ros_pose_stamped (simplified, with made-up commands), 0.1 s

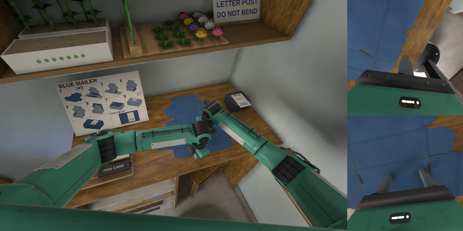R 679 -128 17, 26 8 -96, 30 -95 0, 79. L 480 -85 34, -1 -3 -100, -85 -53 3, 0. Base. Camera 129 5 745, 65 4 -76, 7 -100 0
right_pose: {position: {x: 0.6792, y: -0.1280, z: 0.0168}, orientation: {x: -0.979, y: -0.149, z: -0.134, w: 0.021}}
right_gripper: {position: 0.0787}
left_pose: {position: {x: 0.4801, y: -0.0854, z: 0.0344}, orientation: {x: 0.874, y: -0.487, z: 0.000, w: 0.015}}
left_gripper: {position: 0.0000}
base: {forward: 0.0000, left: 0.0000, turn_left: 0.000}

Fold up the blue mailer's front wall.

right_pose: {position: {x: 0.6783, y: -0.1285, z: 0.0028}, orientation: {x: -0.980, y: -0.149, z: -0.130, w: 0.021}}
right_gripper: {position: 0.0790}
left_pose: {position: {x: 0.4780, y: -0.0856, z: 0.0176}, orientation: {x: 0.838, y: -0.546, z: -0.007, w: -0.002}}
left_gripper: {position: 0.0001}
base: {forward: 0.0001, left: 0.0001, turn_left: 0.000}
